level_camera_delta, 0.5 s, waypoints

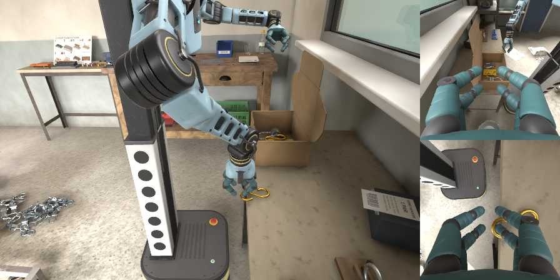R 74 506 594, 3 97 25, 100 -1 -9, 16, tips 19 -16 131, 19 16 131, -19 16 131, -19 -16 131. L 296 172 1145, -7 42 -90, -100 0 8, 25, tips 18 21 132, 19 -21 131, -19 -20 131, -19 21 131. Base. Camera 1327, -2 49 87, 100 4 0

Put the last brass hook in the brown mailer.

R498511501500500500500t500500500i500500500m500500500r500500499 L500500500500500500499t500500500i500500501m500500500r500500500 B500500500
